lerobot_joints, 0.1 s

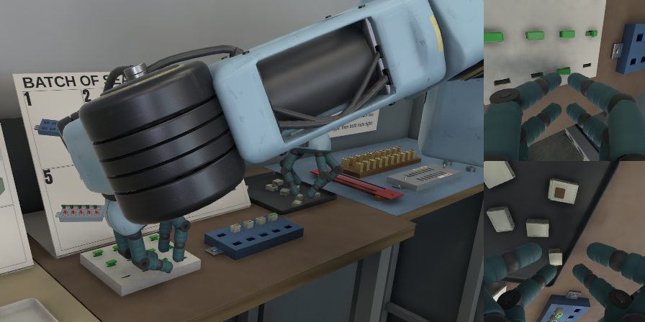R joints 47 69 -68 108 83 -75 -149, 395 -278 36, -10 20 -97, -99 -8 9, 37, tips 19 -26 111, 19 27 111, -19 17 131, -19 -17 131. L joints 52 55 -71 97 -83 69 -74, 427 164 45, -15 -48 -87, -25 -83 50, 5, tips 19 11 131, 19 -11 132, -19 -11 131, -19 10 131. Torso joints 739. Base. Camera 2 727 394, 46 -84 -27, -86 -50 8
{"right_j1.pos": 46.7, "right_j2.pos": 68.9, "right_j3.pos": -67.8, "right_j4.pos": 107.5, "right_j5.pos": 83.4, "right_j6.pos": -74.6, "right_j7.pos": -149.3, "right_grip.pos": 33, "right_thumb_x.pos": 18.6, "right_thumb_y.pos": -26.5, "right_thumb_z.pos": 110.8, "right_index_x.pos": 18.6, "right_index_y.pos": 26.6, "right_index_z.pos": 110.9, "right_middle_x.pos": -18.6, "right_middle_y.pos": 16.8, "right_middle_z.pos": 131.2, "right_ring_x.pos": -18.6, "right_ring_y.pos": -16.6, "right_ring_z.pos": 131.2, "left_j1.pos": 51.8, "left_j2.pos": 55.0, "left_j3.pos": -71.5, "left_j4.pos": 97.4, "left_j5.pos": -83.5, "left_j6.pos": 68.8, "left_j7.pos": -74.1, "left_grip.pos": 5, "left_thumb_x.pos": 18.5, "left_thumb_y.pos": 10.7, "left_thumb_z.pos": 131.3, "left_index_x.pos": 18.6, "left_index_y.pos": -10.8, "left_index_z.pos": 131.6, "left_middle_x.pos": -18.6, "left_middle_y.pos": -10.6, "left_middle_z.pos": 131.0, "left_ring_x.pos": -18.6, "left_ring_y.pos": 10.1, "left_ring_z.pos": 130.9, "t1.pos": 738.7, "forward.pos": 0.0, "left.pos": 0.0, "turn_left.pos": 0.0}

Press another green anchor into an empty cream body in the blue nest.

{"right_j1.pos": 47.2, "right_j2.pos": 65.9, "right_j3.pos": -68.5, "right_j4.pos": 104.5, "right_j5.pos": 84.9, "right_j6.pos": -79.0, "right_j7.pos": -149.5, "right_grip.pos": 33, "right_thumb_x.pos": 18.6, "right_thumb_y.pos": -26.2, "right_thumb_z.pos": 110.6, "right_index_x.pos": 18.6, "right_index_y.pos": 26.1, "right_index_z.pos": 110.2, "right_middle_x.pos": -18.6, "right_middle_y.pos": 17.1, "right_middle_z.pos": 131.3, "right_ring_x.pos": -18.6, "right_ring_y.pos": -16.3, "right_ring_z.pos": 131.0, "left_j1.pos": 51.1, "left_j2.pos": 54.2, "left_j3.pos": -72.0, "left_j4.pos": 96.9, "left_j5.pos": -84.4, "left_j6.pos": 67.8, "left_j7.pos": -73.9, "left_grip.pos": 5, "left_thumb_x.pos": 18.5, "left_thumb_y.pos": 10.2, "left_thumb_z.pos": 130.9, "left_index_x.pos": 18.6, "left_index_y.pos": -10.7, "left_index_z.pos": 131.6, "left_middle_x.pos": -18.6, "left_middle_y.pos": -10.9, "left_middle_z.pos": 131.1, "left_ring_x.pos": -18.6, "left_ring_y.pos": 10.4, "left_ring_z.pos": 131.0, "t1.pos": 738.7, "forward.pos": 0.0, "left.pos": 0.0, "turn_left.pos": 0.0}
